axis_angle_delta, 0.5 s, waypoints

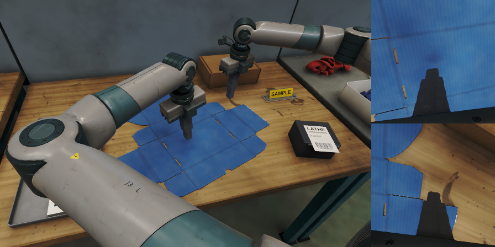R 704 -234 55, 0 0 -100, 0 -100 0, 0. L 604 41 56, -1 -17 -99, 0 -99 17, 0. Base. Camera 180 368 612, 58 -43 -69, -55 -83 5

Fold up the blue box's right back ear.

right position: -0.1 0.3 0.2; rotation: -0.78 -0.61 0.15 0.3
left position: -0.1 0.3 0.1; rotation: -0.85 -0.52 0.06 0.3; gripper: 0.0
base: -0.1 0.3 0.0
